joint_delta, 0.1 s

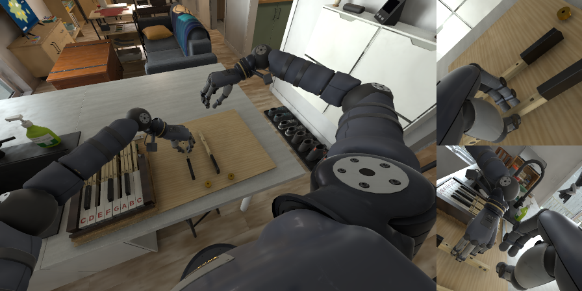R joints 63 71 -60 91 138 -63 -70, 520 -282 1132, 11 42 -90, 24 87 43, 14, tips 15 32 124, 24 61 125, 6 61 126, -10 40 66, -21 39 59. L joints 70 2 -83 62 100 -59 -53, 515 -147 963, 0 -3 -100, 23 97 -3, 7, tips 15 -36 124, 24 -58 125, 6 -58 125, -9 -41 57, -21 -40 52. Torso joints 792. Base. Camera 113 -42 1497, 51 -34 -79, -55 -83 0

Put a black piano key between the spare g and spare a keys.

R500499500501499501501501t500500501i500500500m500500500l500500500 L522542516542513473510493t502488496i499507498m500506498r499499499l500500500 B500500500
